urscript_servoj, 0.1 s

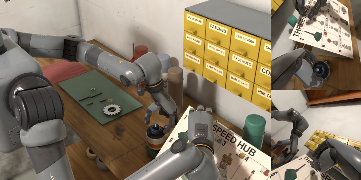R joints -10 22 41 120 109 -71 -56, 472 -359 1131, 62 55 -56, 40 39 83, 12, tips 17 32 124, 25 61 124, 6 61 124, -14 61 121. L joints 72 9 -69 89 60 -83 43, 454 -197 1030, -25 26 -93, -62 69 36, 51, tips 17 -13 123, 27 -81 125, 6 -80 124, -13 -41 66. Torso joints 754. Base. Camera -139 -918 1780, 48 68 -54, 80 -60 -5
servoj([-0.1816, 0.3812, 0.7104, 2.0985, 1.9029, -1.2425, -0.9837]) # right
rq_move(222) # right
set_thumb([0.017, 0.032, 0.124]) # right
set_index([0.025, 0.061, 0.124]) # right
set_middle([0.006, 0.061, 0.124]) # right
set_ring([-0.014, 0.061, 0.121]) # right
servoj([1.2560, 0.1596, -1.2014, 1.5586, 1.0477, -1.4446, 0.7435]) # left
rq_move(119) # left
set_thumb([0.017, -0.013, 0.123]) # left
set_index([0.027, -0.081, 0.125]) # left
set_middle([0.006, -0.080, 0.124]) # left
set_ring([-0.013, -0.041, 0.066]) # left
set_torso([0.754])
set_base([0.000, 0.000, 0.0000])

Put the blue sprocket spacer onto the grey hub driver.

servoj([-0.1805, 0.3820, 0.7097, 2.0973, 1.9024, -1.2422, -0.9832]) # right
set_thumb([0.017, 0.032, 0.123]) # right
set_index([0.025, 0.061, 0.125]) # right
set_middle([0.006, 0.061, 0.125]) # right
servoj([1.2546, 0.1601, -1.2015, 1.5570, 1.0506, -1.4451, 0.7412]) # left
rq_move(114) # left
set_index([0.026, -0.081, 0.125]) # left
set_middle([0.006, -0.084, 0.125]) # left
set_ring([-0.013, -0.040, 0.066]) # left
set_base([0.000, 0.000, 0.0001])
